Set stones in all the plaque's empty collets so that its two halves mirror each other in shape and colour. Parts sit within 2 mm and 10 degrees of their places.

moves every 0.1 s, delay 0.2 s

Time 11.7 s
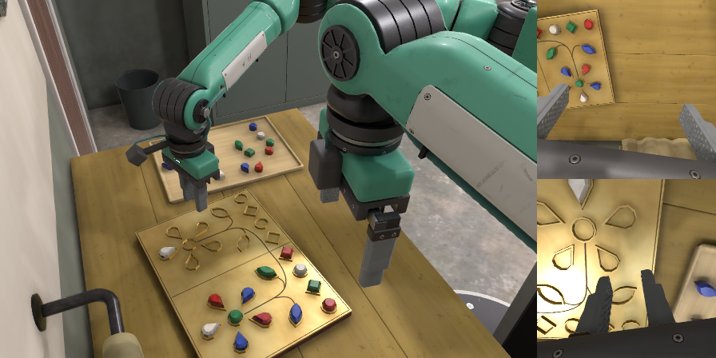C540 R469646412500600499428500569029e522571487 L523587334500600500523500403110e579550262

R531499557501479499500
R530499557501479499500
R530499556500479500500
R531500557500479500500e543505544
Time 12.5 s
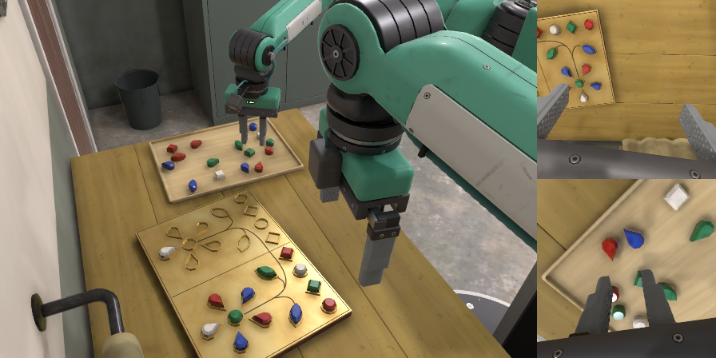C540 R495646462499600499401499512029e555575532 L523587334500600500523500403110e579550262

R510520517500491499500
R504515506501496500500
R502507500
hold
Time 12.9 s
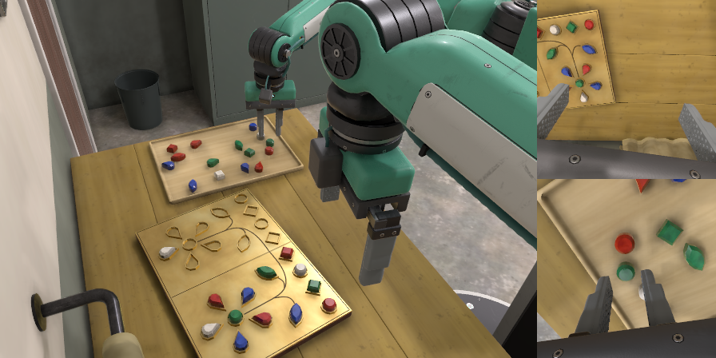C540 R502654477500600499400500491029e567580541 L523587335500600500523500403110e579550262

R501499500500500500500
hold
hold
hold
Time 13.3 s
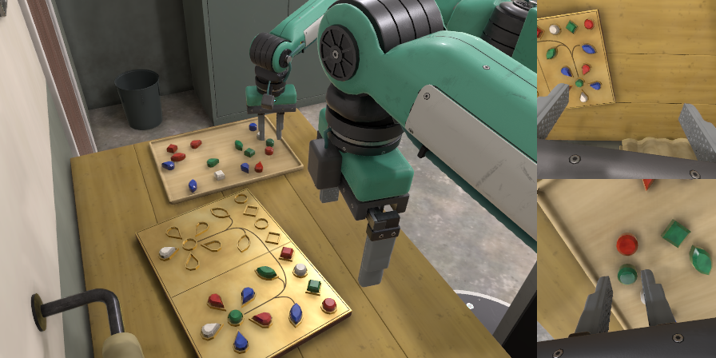C540 R503656477499600500401499489029e568580541 L523587334500600500523500403110e579550262

hold
R501498498
hold
R501499498
hold
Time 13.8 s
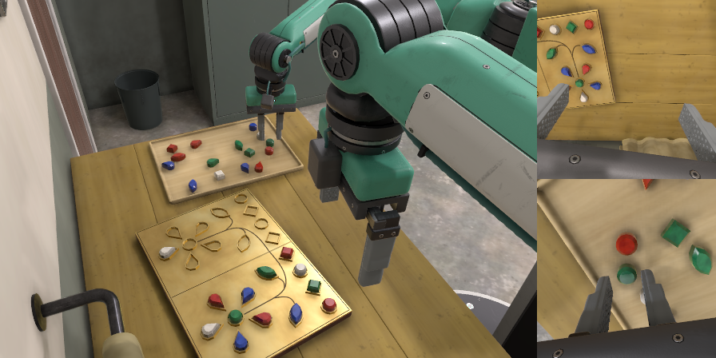C540 R503656477499600500401499490029e567580541 L523587334500600500523500403110e579550262

hold
hold
R501501500
R501504500500499500500
R501506500
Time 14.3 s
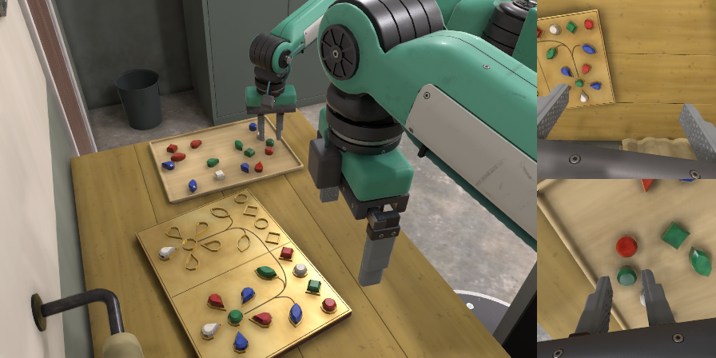C540 R503656476499600500401499490029e567580541 L523587334500600500523500403110e579550262

R501506500500499500497
R501504500500500500496
R501502499
R501500499500500500497
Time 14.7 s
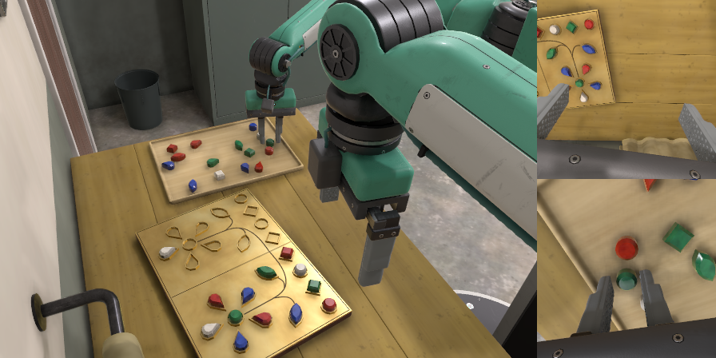C540 R502659477500600500401500488026e567581540 L523587334500600500523500403110e579550262

hold
R501498500500500500497
hold
R501499499
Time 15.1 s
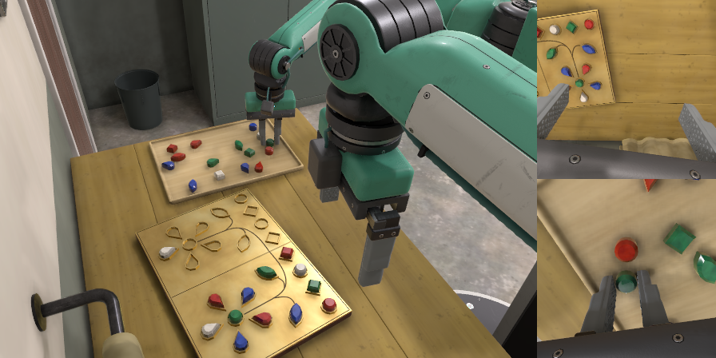C540 R502659477500600500401500488022e566581540 L523587334500600500523500403110e579550262

hold
R501495499
R501489499
R499480494500501500500
R496471487500502500500e490491494
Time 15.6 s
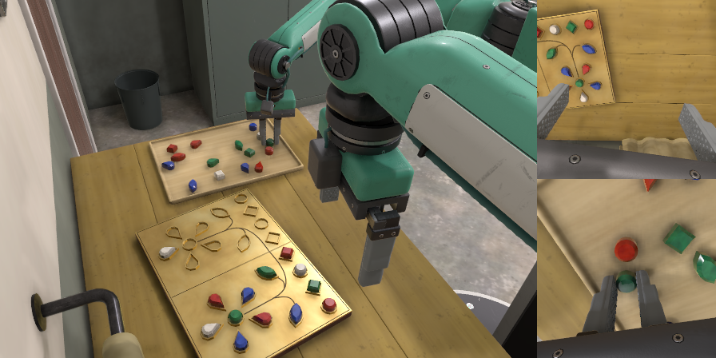C540 R502659477500600499401500489020e566581540 L523587334500600500523500403110e579550262

R490472474500505500500e478486486
R482480459500508500500
R478489449501509500500
R477495445501509500500
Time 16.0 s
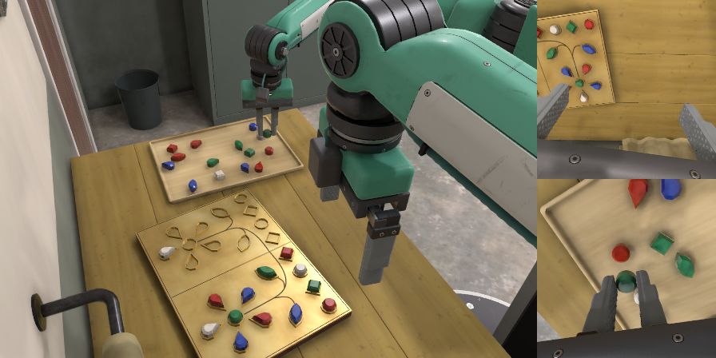C540 R500649471500600499400500493020e562577538 L523587335500600500523500403110e579550262

R477498444500510500500e455490456
R477498445499510501500
R476498445499510501500
R477499445500510500500
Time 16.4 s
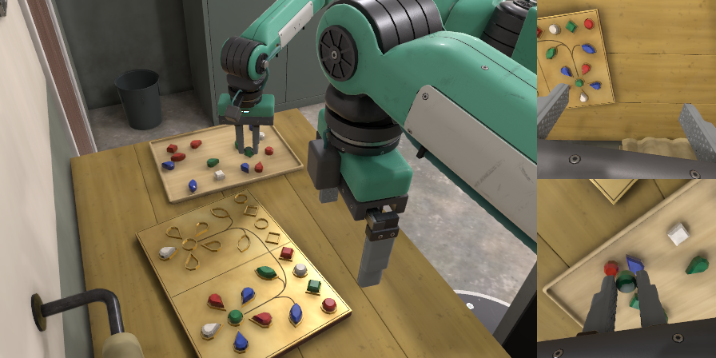C540 R489646448501600500400501507020e543572521 L523587334500600500523500403110e579550262

R477500445500510500500
R476499445500510501500e472498446
R477499446500510501500
R478499447500510501500
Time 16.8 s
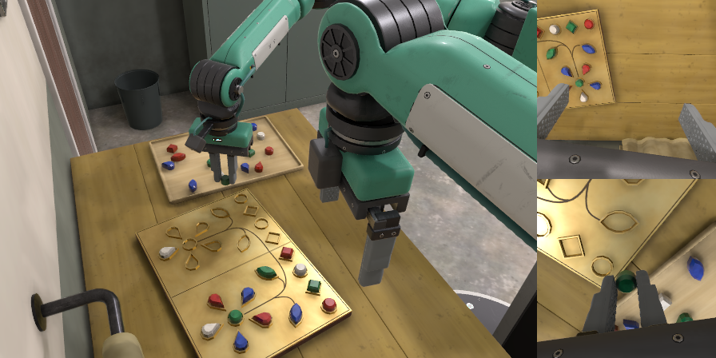C540 R479646423501600500403501522020e528571500 L523587334500600500523500403110e579550262

R480503452499509501500
R484509462499507501500
R489512475500505501500
R494512488500503501500
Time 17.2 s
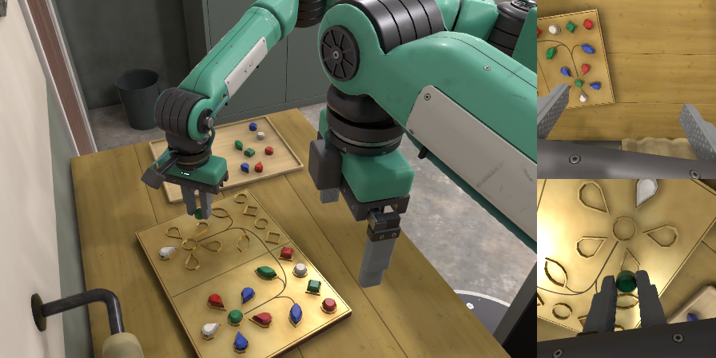C540 R469647400501600500407501537020e518572476 L523587334500600500523500403110e579550262

R498509497
hold
R501500501
hold
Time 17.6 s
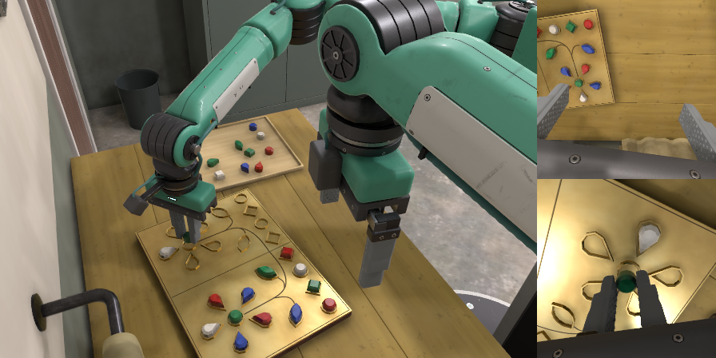C540 R465652393500600500409500542020e516576468 L523587334500600500523500403110e579550262

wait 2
R501499501
R501499502500501500500
hold
R501499501500500500500
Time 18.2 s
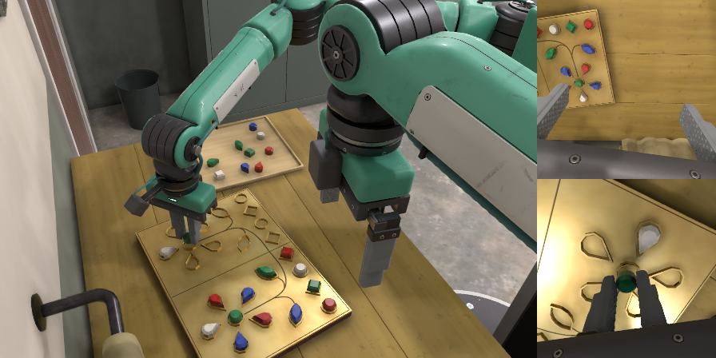C540 R465652393500600500409500541020e516576468 L523587334500600500523500403110e579550262

hold
hold
R501502500
R501504500
R501505500
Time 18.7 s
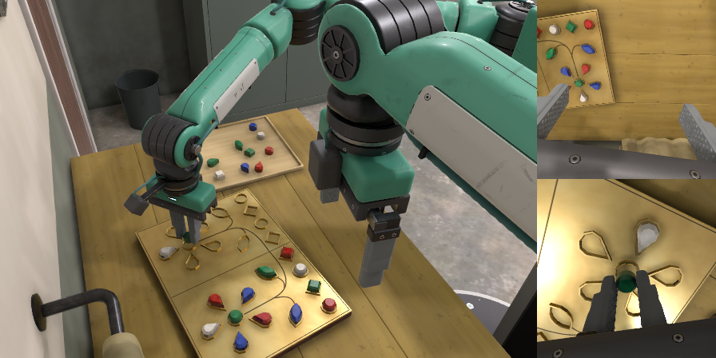C540 R465652393500600500409500542020e516576468 L523587334500600500523500403110e579550262

R501504501
R501504501
R501503500
R501502500
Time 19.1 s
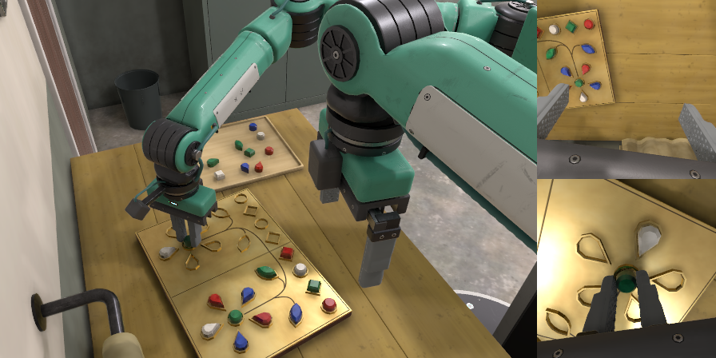C540 R465655393500600500409500542020e516577468 L523587334500600500523500403110e579550262

R501501500500501500510
hold
R501500500500500500500
hold
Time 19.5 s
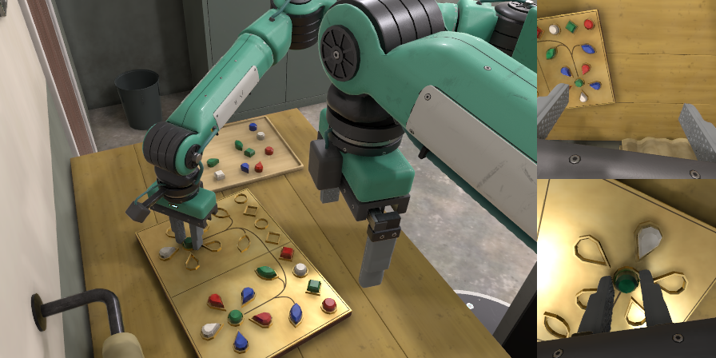C540 R465656393500600500410500543030e516578468 L523587334500600500523500403110e579550262

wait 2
R501492502
R500485505
R499478515500502500500
R499476528500504500497
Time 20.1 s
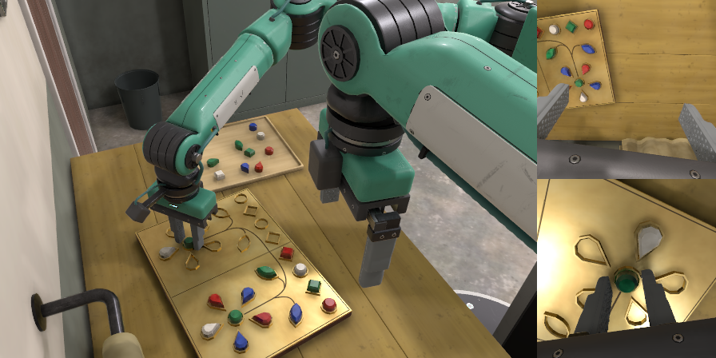C540 R465655393500600500409500542030e516578468 L523587334500600500523500403110e579550262

R497483544500507500500e508489531
R495491556500509500500
R495496561500511500500
R495499562500512500500
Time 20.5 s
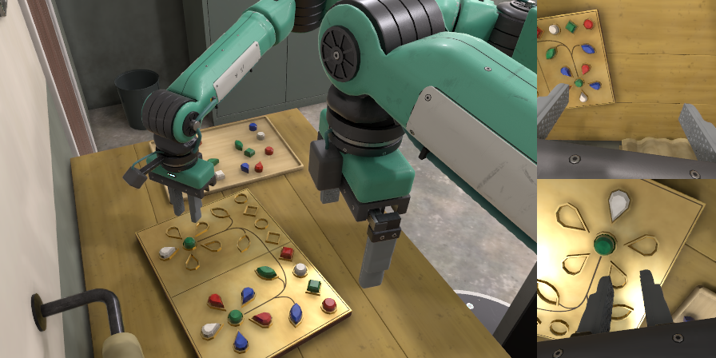C540 R464647405500600500412500548027e519572478 L523587334500600500523500403110e579550262

R495500562500511500500
R495499562500511500500
R495498561501511500500e516500529
R495499561501512500500e516499526
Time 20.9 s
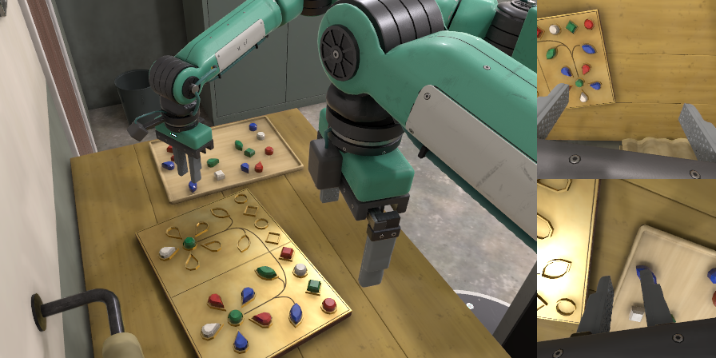C540 R461646432500600499422500562027e526572497 L523587334500600500523500403110e579550262

R495500559500512500500
R495504557500511500500
R496511546500509500500
R498518532501507500500
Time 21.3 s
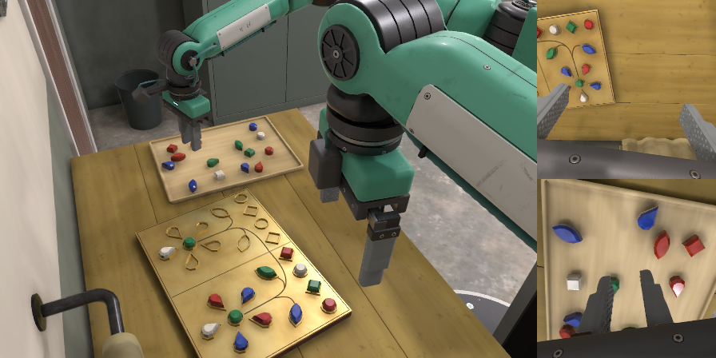C540 R458646459500600499434500575027e534573511 L523587334500600500523500403110e579550262

R499518517501505500500
R500514507
R501507501
hold
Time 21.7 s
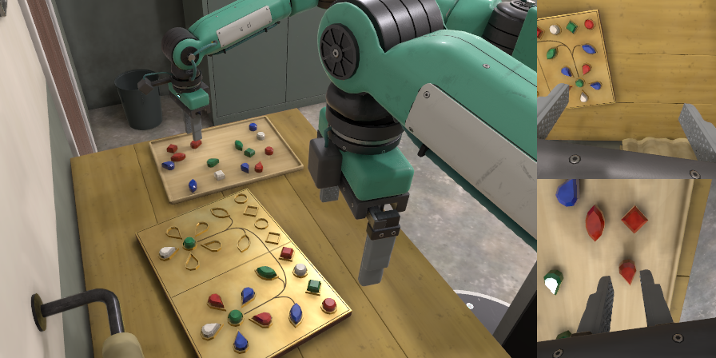C540 R457654475500600500443500582027e538577516 L523587334500600500523500403110e579550262

hold
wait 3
R501498498
R502498497
R502498498
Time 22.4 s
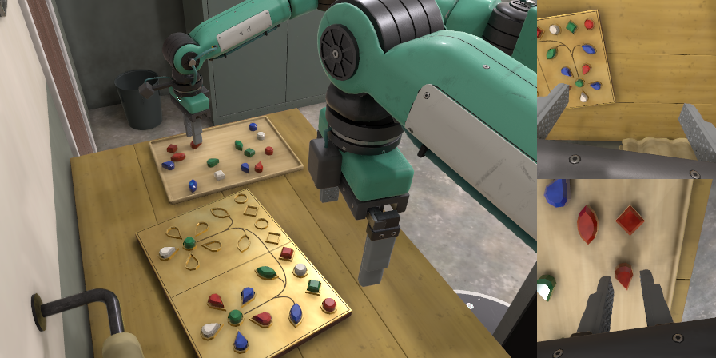C540 R457656475500600500444500583027e538578516 L523587334500600500523500403110e579550262

hold
hold
R501502500
R501505500
R501506499
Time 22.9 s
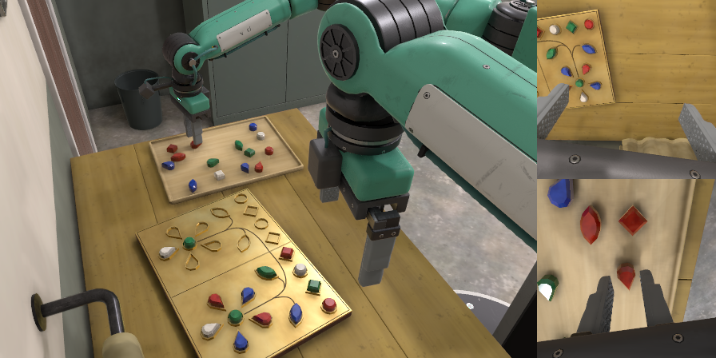C540 R457656475500600500443500582027e538578516 L523587334500600500523500403110e579550262

R501506499500500500497
R501504499
R501501499500500501497
hold
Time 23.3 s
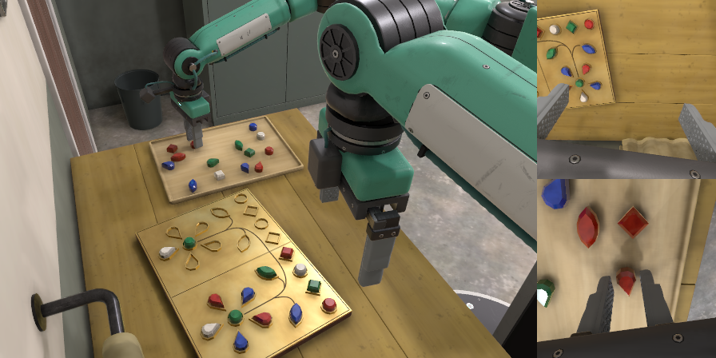C540 R457659475500600500443500582024e537579515 L523587334500600500523500403110e579550262

R502499500500500500497
hold
R501499500500500500497
hold
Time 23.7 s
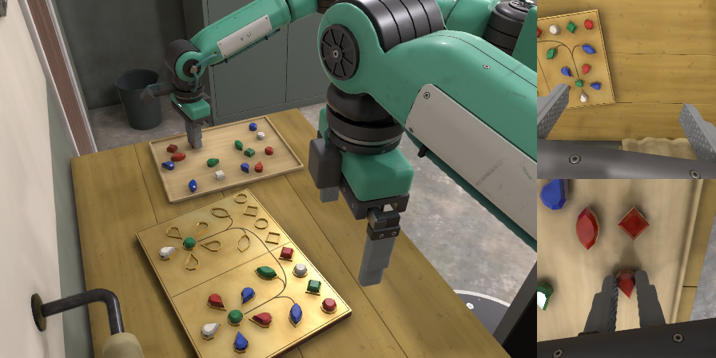C540 R457659475500600499443500582019e537579516 L523587334500600500523500403110e579550262

hold
R501499500501500500496
R501499500501500500509
R501496499
R501492499
R502484496500505500500
